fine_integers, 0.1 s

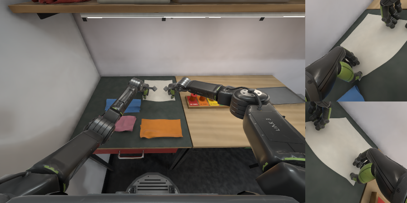R 670 -139 836, 4 0 -100, 97 24 4, 24, tips 15 25 124, 21 64 125, 4 65 125, -12 63 122, -28 65 109. L 668 49 836, 3 -1 -100, -97 24 -3, 23, tips 15 -25 124, 21 -61 125, 4 -65 125, -13 -60 122, -28 -62 109. Base. Head 0 49. Camera 100 -1 1414, 66 0 -75, 0 -100 0
66980,-13926,83614,19135,24572,388,2430,1485,2511,12428,2076,6391,12519,407,6489,12514,-1244,6265,12175,-2750,6481,10932,66775,4880,83575,-19250,24619,-360,2290,1459,-2495,12443,2073,-6116,12503,417,-6453,12512,-1260,-5995,12157,-2763,-6199,10906,0,0,0,-10,8498

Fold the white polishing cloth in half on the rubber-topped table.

67070,-13973,83383,19134,24556,399,1009,1537,2950,12380,2126,6314,12518,407,6407,12515,-1243,6143,12173,-2750,6364,10883,66889,4964,83161,-19239,24591,-416,1967,1514,-2846,12379,2076,-6335,12491,417,-6545,12501,-1260,-6393,12156,-2764,-6597,10905,-14,13,-3,-16,8497
